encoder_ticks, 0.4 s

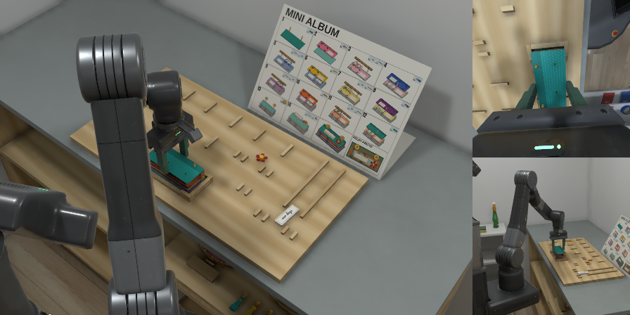R joints -27 32 97 -1 51 -43, 481 141 77, 1 -1 -100, -95 33 -1, 59. Torso joints 415. Camera -380 -340 1145, 63 24 -74, 35 -94 0
1740,2416,3147,2041,2626,1554,59,415

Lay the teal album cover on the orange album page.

1740,2420,3149,2041,2620,1553,69,415
